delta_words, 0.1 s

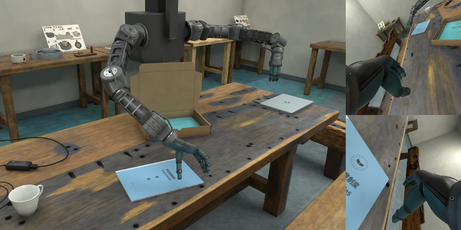R 90 633 998, 26 81 -53, 92 -4 39, 90, tips 15 -6 125, 21 99 125, 4 100 125, -13 100 122. L 567 459 1723, -1 100 0, 25 0 97, 34, tips 15 -22 125, 21 -71 126, 4 -71 125, -13 -72 121. Base. Camera 711, 1 38 93, 100 -3 0

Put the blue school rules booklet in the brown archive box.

R down 1 near 2 close 1t500500500i500500500r500500500 L right 0 close 1t500499500i500500500m500500500r500500500 B500500500
